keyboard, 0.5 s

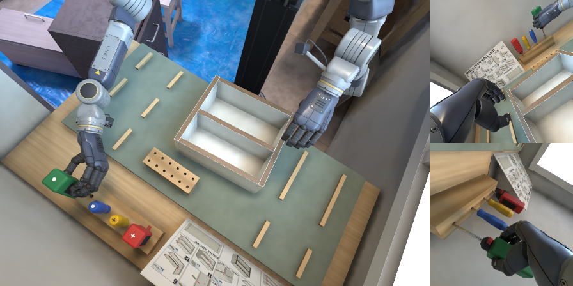R -309 639 116, -61 21 -77, 79 6 -61, 36, tips 15 19 125, 21 70 126, 4 70 126, -12 70 122, -27 68 109. L 243 583 257, -8 99 -15, 52 17 83, 33, tips 15 -22 124, 21 -71 125, 4 -71 125, -12 -71 122, -27 -73 109. Base. Camera 840, 7 93 35, 100 -7 0

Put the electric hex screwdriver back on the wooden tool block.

R> d3 r4 s1 x15 thumb -2 0 0
